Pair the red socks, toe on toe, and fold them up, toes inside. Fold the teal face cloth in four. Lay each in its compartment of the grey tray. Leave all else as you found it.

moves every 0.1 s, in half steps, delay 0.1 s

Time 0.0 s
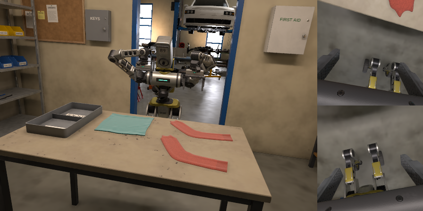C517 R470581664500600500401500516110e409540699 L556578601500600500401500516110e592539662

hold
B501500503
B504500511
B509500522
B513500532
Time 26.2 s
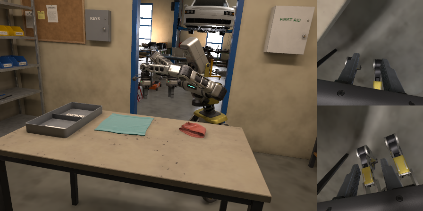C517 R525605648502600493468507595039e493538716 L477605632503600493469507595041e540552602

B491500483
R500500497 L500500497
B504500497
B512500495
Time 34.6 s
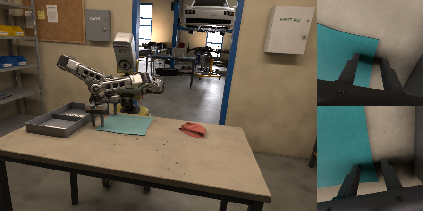C517 R426625585507600499402507517039e355546591 L418625535507600500402507516041e476561571

R503508500 L504506501498500499500
R506506499500500497496 L508506499498500496494
R510506498501500496500 L511508499499502494500e497494503
R513506497501500493488 L513508497501502493490
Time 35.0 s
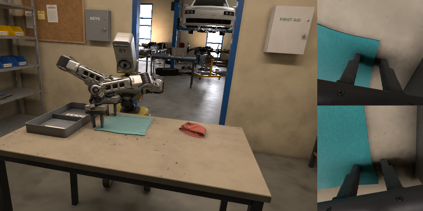C517 R427625585508600498402508516036e355546591 L418625535508600498402508516035e476562571

R515506497499500492500 L514508499501500493500
R511506499498500493490 L515508497499500492490
R515508497499500494500 L518508497
R513508497500500497490 L515508497500500497491
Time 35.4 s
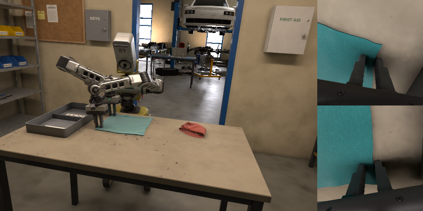C517 R428625585511599497402512516019e354547591 L420625535512599498402512516019e475561572

R515508497500500497490 L515510497501500498491
R510508500501500498495 L511510496501500498495
R504508501501500498495 L507508498501500498495
L507510498500500500495
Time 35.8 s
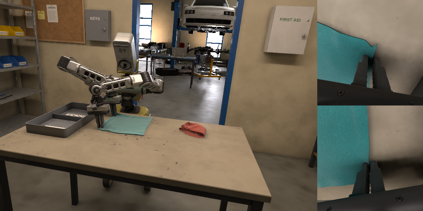C517 R431625584513599497402513516005e356547590 L422625535512599498402512516010e477561571

hold
L501510498
R499510502502500501490
hold
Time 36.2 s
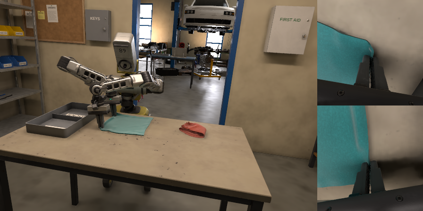C517 R431625584514599497402514516004e355547590 L422625535512599498402513516005e477560571

L501510498501500498490
hold
hold
R508488499503500500500 L511488496500502503500
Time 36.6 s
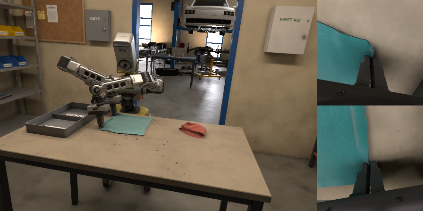C517 R431625584514599496402514516004e356547590 L423625535513599498402513516004e477560571

R523464498 L525462495501502506500
R538436495501500496500e521474506 L539434493501500508500
R549420493499500494500 L549418493502500507500
R563424489498500493500 L563424489502500507500e566458510
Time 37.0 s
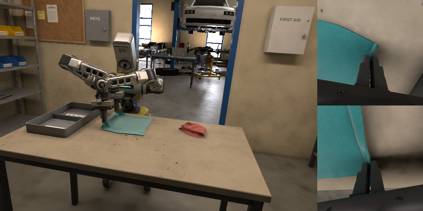C517 R437615583515599497403516516004e358544590 L429615533509600498402509516004e484556571

R578440486499500492500 L578440486502500510500e579466510
R592464485501500493500 L589462485502500510500e592482507
R599486483499500494500 L598486484502500510500e595494507
R601508484498500493500 L601508484501500508500
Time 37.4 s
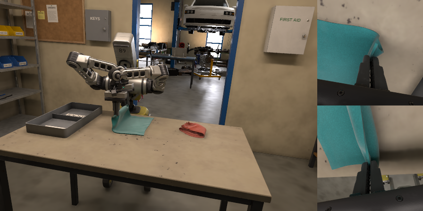C517 R455604580520598497403520516004e371540589 L447604531502600500401502516004e501549573

R601524484498500490500 L598522484501500508500
R594536483498500490500e581520483 L592536485504500508500
R585548484499500492500e574526485 L585548487502500510500
R566556489498500493500e557530487 L567556490501500508500
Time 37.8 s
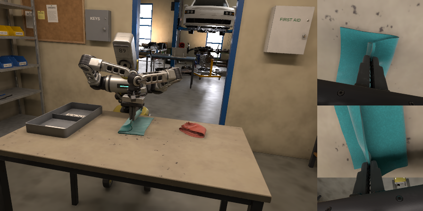C517 R476610577525597496404525516004e390543584 L468610527495600501401495516004e521552575

R543560491498500493500e540528489 L545558492501500506500
R525550495 L525550495500500503500
R514538496498500496500 L515536497500500503500
R507520498 L507520501
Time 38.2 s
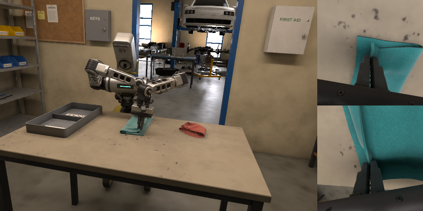C517 R486621575528596496405528515004e400548582 L477621526491600501402491516004e531559577

hold
R500502500
hold
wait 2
R507500498501500498511 L507500498500500500511
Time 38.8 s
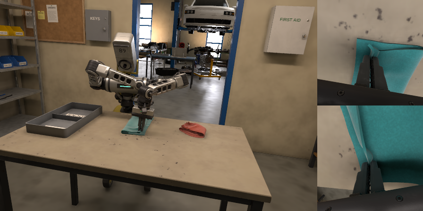C517 R486623575529596495406529515004e401549581 L478623526490600501402490516004e533560577

R515498497501500498526 L515498497500500500526
R521492496 L522494495
R523486498 L524484496
R520472498 L520470498
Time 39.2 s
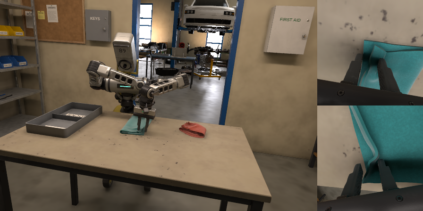C517 R489622575529595495406530515030e403550581 L481622525490600502402490516030e534561578

R511458496500504500504 L511460496499504502504e501480508
R486460486505520504500 L503472487495520503500
R461470471511538509504 L498492477491536505504
R450482454514550509500 L493502471488550508500
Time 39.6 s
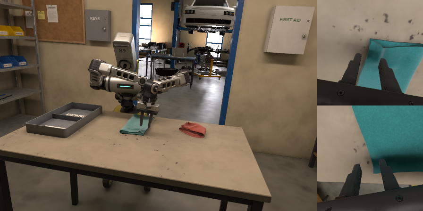C517 R490614573528596495407528522034e404548583 L483615524489599500403489523034e535558579

R444488445517558508504 L491502467485558509505
R442494435519560508500 L492502468485558509500
R444500426519560505504 L493502471485560509504e495512493
R448502424519560502500 L491502472486560511500
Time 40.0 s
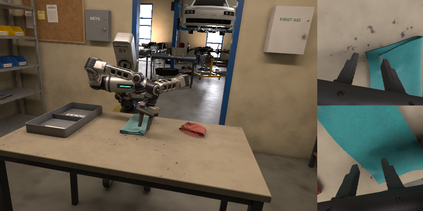C517 R480611563521598497420519557042e399547583 L482615518483598497418488556043e534563577

R452500425520560501504 L489502476489560514503
R455504422520560498500e492520488 L489502486490560515500
R458506422518560497500e497522487 L487502500492558517500
R461510424518558494500e497528485 L491502514495556516500
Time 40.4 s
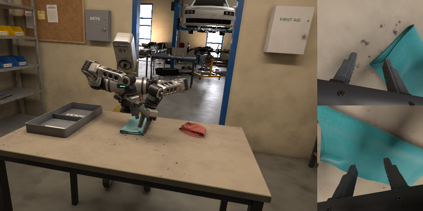C517 R467611544520598504460505591050e395551580 L480616512470596499458488590050e533567575

R464514424516554493500 L495502519497554516500
R469518434512546492500 L495502519499548514500
R476516447509538492500 L495500519501540511500
R483512461507530495500 L497500516501528508500
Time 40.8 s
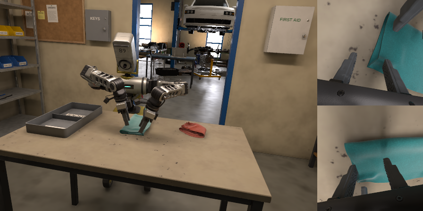C517 R459614528527596507499493600050e395558577 L478616516461591510499489599050e533572574

R489508473505520497500 L498500512501520506500
R496504486503510500500 L499502507500510503500
hold
L500500500
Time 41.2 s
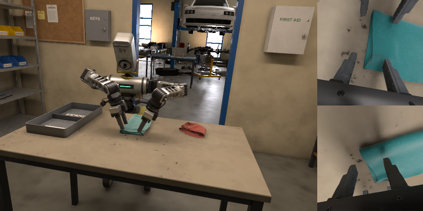C517 R456616522531595506516488598050e395562575 L477616518459589517516488598050e532573573

hold
R498502499 L500502500
R498514499498498499500 L497514503
R497528500 L498526506500498500500
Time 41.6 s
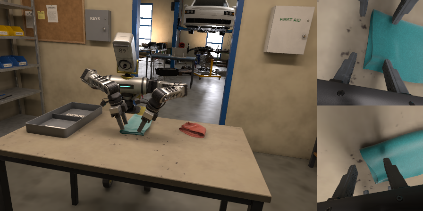C517 R456617521531595506516489598050e396562575 L477617518459589517515489598050e532573573

R496532499500498500500 L497530507e511504506
R498530499 L497530507500498500500
R500524500 L499522504
R502516501 L500516503
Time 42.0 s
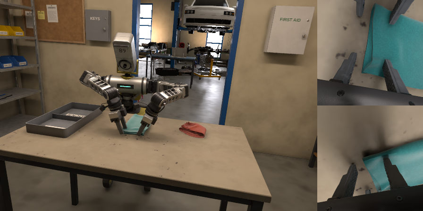C517 R456623521531595506514489598050e394565574 L476623520458589516514489598050e534575574

R499510504503500500500 L502508504503500500500
R499506507506500499494 L501508508506500499494
R501506511508498499500 L503508513508500499500
R501506514510498500484 L503508515510500498488
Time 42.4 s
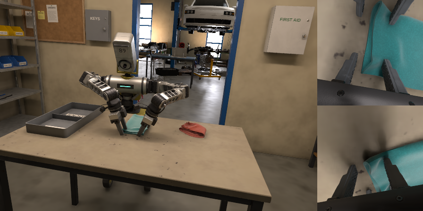C517 R456624522532595508514487598044e394566574 L477624520458589517514487598045e535576574

R502508517511500499500 L502508517513502497500
R503508518510500500490 L502508517513502497490
R503508518507498501490 L502510517507500498490
R505508517504498501490 L503510515504500498490
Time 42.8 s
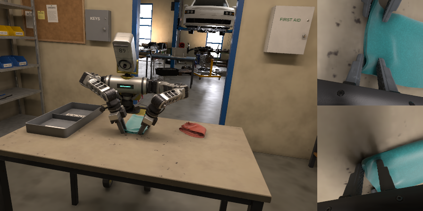C517 R456624524532594513514482597025e394567574 L477624523459588522513482597026e534576574

R505510519504500501490 L502512517504502498490
R503510515503500500491 L502512517504502498490
R502510510503498500491 L501510508503500500492
R499510504502500501495 L502510504501500498493
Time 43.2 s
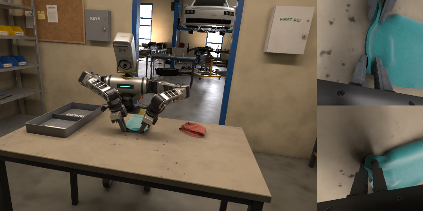C517 R457624527533594514514481597010e393566574 L477624525459588523514481597009e536576575

R500510503502500501495
hold
hold
hold
R500490510499500502490 L504492511
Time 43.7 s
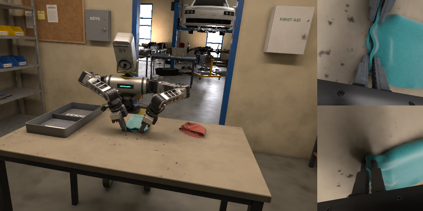C517 R457624527533593514514481597006e392566574 L477624526459588523514481597008e536576575

R501468521495500503500 L505470522
R504442534492500504500 L508442532497500500500
R506424543490500502500e476430527 L507426542e531464528
R507426558489500501500e472424534 L512428556497500500500
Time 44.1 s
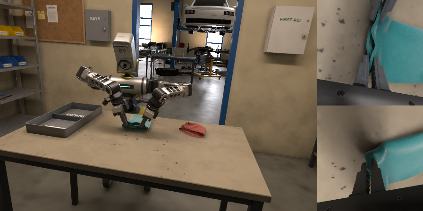C517 R458615533531594510514485598005e389559576 L478615531459588522513482597007e540574578

R509440569489500501500e471428539 L511440568496500499500
R511462581490500502500 L513462580
R512482590490500502500 L515482589497502500500
R514502594489498501500 L515502592497502500500
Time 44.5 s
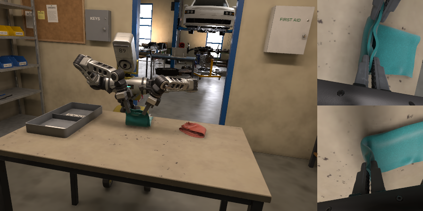C517 R460604549530595501515494599005e383543584 L480604547459589519513485598007e550568587

R514516591489498501500 L514516591497500500500
R512532587487500503500 L515532587497500500500e546518561
R513542580487500503500 L514542578497500500500e540520558
R509548562490500502500 L509548562499502502500e530526545
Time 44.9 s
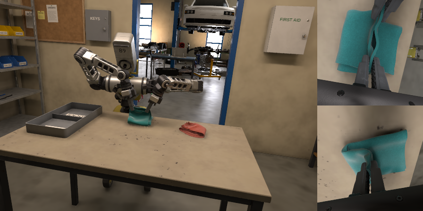C517 R463608567529595493514503599005e381533592 L483608564459590517514488598007e561572600

R504550542493500502500 L506552541499502502500e520524532
R503544525494500501500 L504546524e514514524
R501534514e527492511 L503532515e507510513
R499518507497500500500e518492507 L502516507
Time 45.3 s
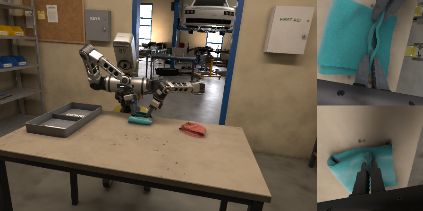C517 R464619577528595487514509599005e388529597 L485619575458589515514490598007e566576608

Re507496503
hold
hold
R500478503 L500478503
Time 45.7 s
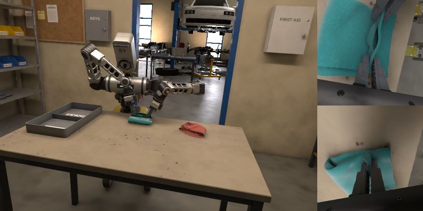C517 R464620578528595486514510598005e390527598 L485620575458589516514490598007e566577609

R501458508 L501458508
R502464517 L504466521
R505486525 L506486531498500499495
R505518519 L504516527
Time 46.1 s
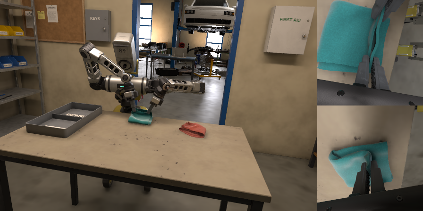C517 R464614581528595486514510598005e387526600 L485614579458590515514490598007e567576610

R503540513500500500513 L502538517500500500512
R503532513503500500500 L501532514503500500500
R503510518504500501515 L503512518504500501508
R503494528506500499500 L503494525506500499500
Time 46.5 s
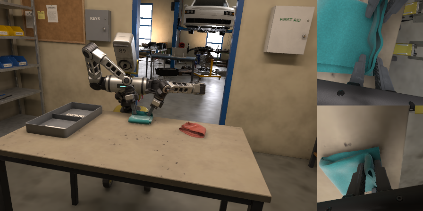C517 R465619584528595487514509599025e391526600 L486619583458590516514489598026e568578614

R504484534507500498500 L505484532508500499500
R505484535508500499500 L505484535508500499500
R505486535508500499500 L505488535508500499500
R504478529507498498500 L504478529507500498500
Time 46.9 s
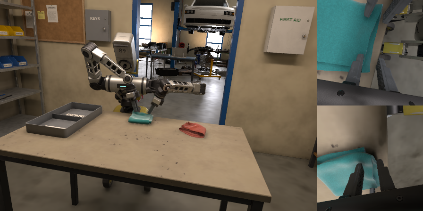C517 R466617592529596493514503599025e390525601 L487617590459589521514484598026e569579617

R503468518506498499506 L507468516504502498507
R503478493506500502500 L531476487499508494500
R506492467507500503508e498518477 L558490454495512491514
R508498449507498503500e502526468 L578498432493516487500
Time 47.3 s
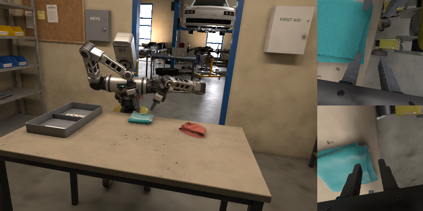C517 R467612593528596497514499599039e387526600 L492611590463590523517482597044e570579618

R508498445509498505509 L587500424490520484510
R508500439511498506500 L593500421487522484500
R509500438511498506507 L594502419487522484507e496490489
R508500439509498505500 L594502419487520484500
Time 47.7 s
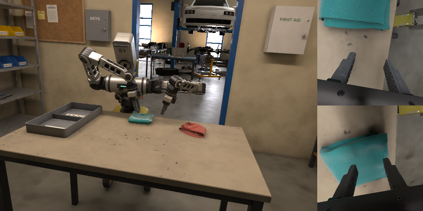C517 R469611580524597505512492599055e388533592 L512611573475595520529487595061e569578616

R507500441509498505500 L594500419484520485505
R508502445508498506500 L594502419484520485500
R508502452506498505500 L593502421484522485504
R507500457506498502500 L590502424483522486500
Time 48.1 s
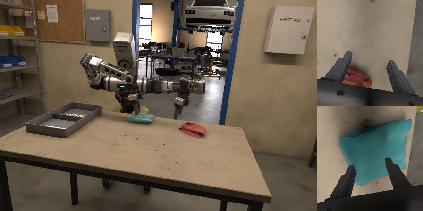C517 R471611567520597512511485598055e393541586 L532611556488598513543493590070e568577613

R506500461506498502503 L585502427484520487500
R504500467505498504500 L574502437486516489500
R504500473 L560500448489512491500e492488488
R504500480502500501500 L544500461491510492500
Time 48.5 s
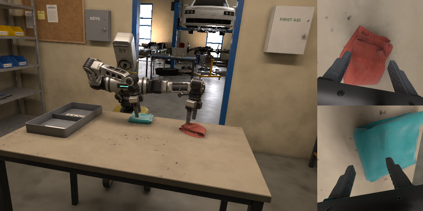C517 R472611559518597517510481598058e397547582 L549611542497600504554498584070e566576608

R501500486502500501500 L531500471492508494500
R501500493502500501500 L515502484
L505500494
hold
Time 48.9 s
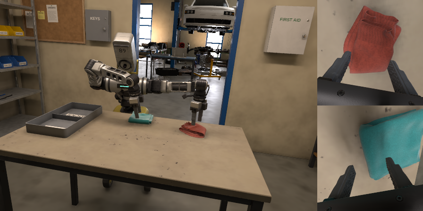C517 R472611557517597518510480597058e400549581 L555611537500600501558499582070e564574606

hold
R503516503500502500500 L499516502
R506530505500504500500 L497530503499502502500
R508536506500504500500 L499534504500504500500
R505536507500504500500e506504499 L500532503500504500500
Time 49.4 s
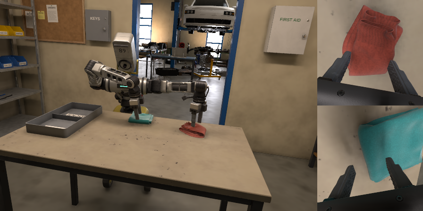C517 R472614557517597518511480597058e400550581 L555614537500600500558500582070e565575607

R503536505 L499534502
R503532505500502500500 L499534502500502500500
R503524503 L499524502
R502516501 L500516503
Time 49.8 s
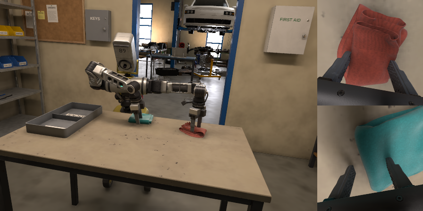C517 R474622559517597518514480597058e401552580 L555622537500600500560500580070e566578608

R501508506503500500500 L503510503
R501506511508500499493 L506506505500500500490
R502508517514500499500 L507506508
R503506515517500498488 L507504508499500502490
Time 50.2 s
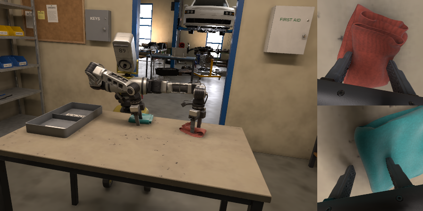C517 R474624559518596519514478597051e401553580 L555624538501600500560499580060e566578609

R504510521 L507504508499500502490
R503510518506500499490 L507504508500500500490
R504512524504498501490 L507502508500500500490
R503508518503498500490 L508502506502500501490
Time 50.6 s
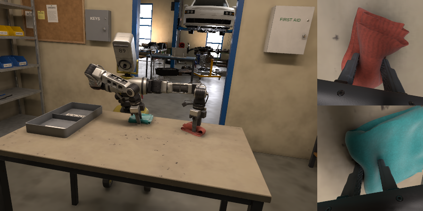C517 R474624562519595525514472595030e401555579 L556624540500600500560500580041e567579611

R504506521503500500490 L508502506502500501490
R501504514502500501490 L507502508500500500490
R502504510502500501490 L503502505500500500490
R501504506500500500490 L503502503500500500490
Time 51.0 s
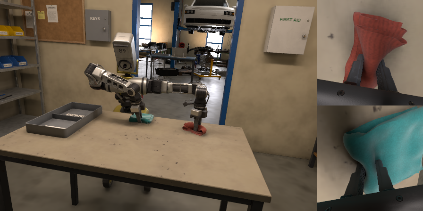C517 R475624565519595526514471595021e401554579 L558624542500600500560500580024e568579612

R500506500500500500492 L502502501500500500490
R500506500500500500492 L500502500500500500490
R500506500500500500493 L501502498500500500490
R500506500500500500493 L501502498500500500491
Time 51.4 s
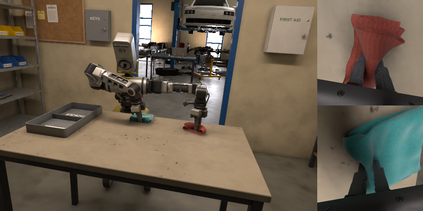C517 R475624565519594527514470594013e400554579 L558624542500600500560500580019e568579613

R500506497499500502493 L500502500500500500491
L500504500500500500491
hold
hold
hold
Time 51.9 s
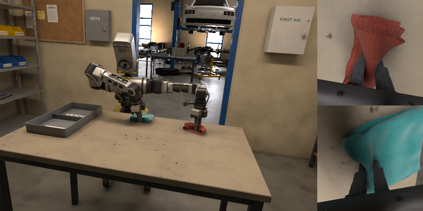C517 R475624565519594527514470594012e401554579 L558624542500600500560500580019e568579613

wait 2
R488490496 L482484503502498501500
R477472494496500502500 L461462507502496504500
R464452494496500502500 L442442512501496506500
R458436492496500502500 L431430516502496507500
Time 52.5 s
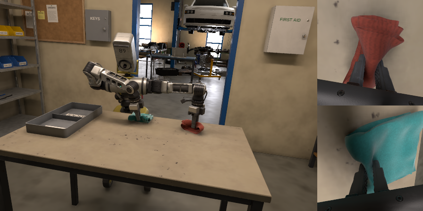C517 R472621565519595526514471595011e398552580 L554620543499600500559501581019e568579612

R452430489496500505500 L425426516502494507500
R452428489496500505500e467458522 L422426517502494507500e488470483
R451428491495500503500e467460525 L416434517501494508500
R449428490495500503500e467466525 L411444518501494508500
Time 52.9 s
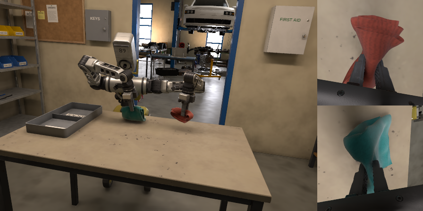C517 R461604562516596522515475596011e390544583 L535602547493600501555503583018e566574609

R451430491496500505500 L404462520502494507500
R449430490495500506500 L397480522501494508500
R442438486493500505500 L394492522500494510500e482482475
R433448484493502505500 L394498522501494508500e480482474
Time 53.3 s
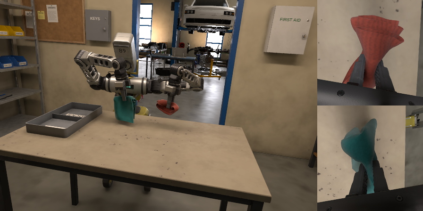C517 R450588560513597519516479597011e383537589 L513595551488599501551505586018e562569603

R423464484495502503500 L393500524501494508500e476480470
R419480483495500503500 L393502524501494508500e471480466
R416492483 L393502521501494508500e466482462
R414498482496500505500 L393502521501494508500e460480460
